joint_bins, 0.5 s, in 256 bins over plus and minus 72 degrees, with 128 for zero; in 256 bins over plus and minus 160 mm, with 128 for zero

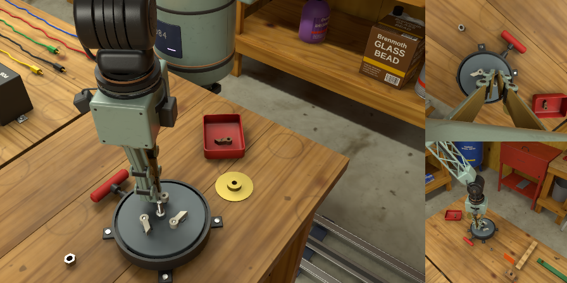R joints -36 43 100 0 37 96, 669 470 79, 0 0 -100, -87 -50 0, 9. Torso joints 151. Camera 963 853 660, -55 -45 -70, -62 78 -1

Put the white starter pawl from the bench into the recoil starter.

128 129 128 128 126 128 0 128
